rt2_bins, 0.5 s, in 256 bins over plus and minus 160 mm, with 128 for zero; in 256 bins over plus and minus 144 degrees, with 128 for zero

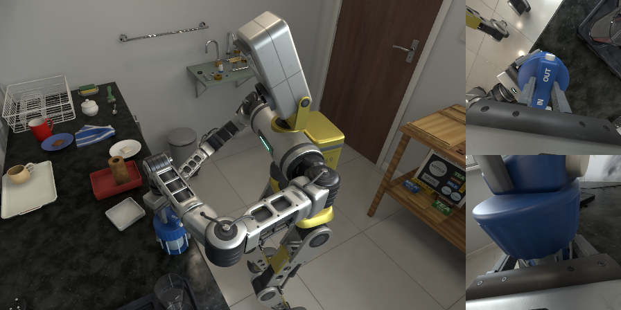R 449 51 54, 20 95 -25, 98 -21 0, 90. L 447 45 159, 0 0 -100, 82 58 0, 32. Base. Camera 418 653 872, -23 -74 -64, -95 30 -1

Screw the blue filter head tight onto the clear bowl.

0 128 129 128 128 128 128 0 128 128 128 128 128 128 108 128 128 128
